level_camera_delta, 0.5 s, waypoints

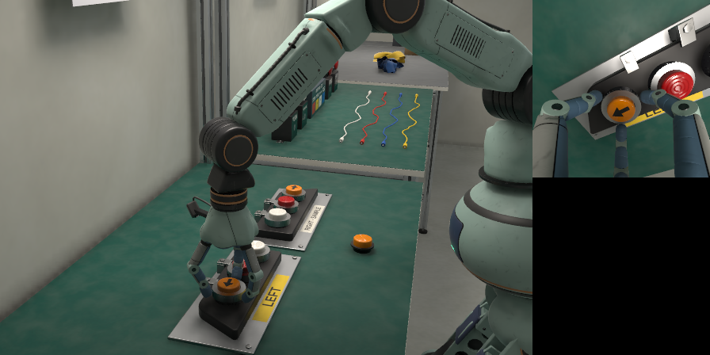R -54 517 878, 1 100 1, 96 -1 29, 62, tips 0 -39 147, 34 19 146, -34 19 146. Base. Camera 1368, 1 34 94, 100 -1 0

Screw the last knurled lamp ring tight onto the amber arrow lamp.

R500499500500500500475t500519495i479488494m521488494 B500500500
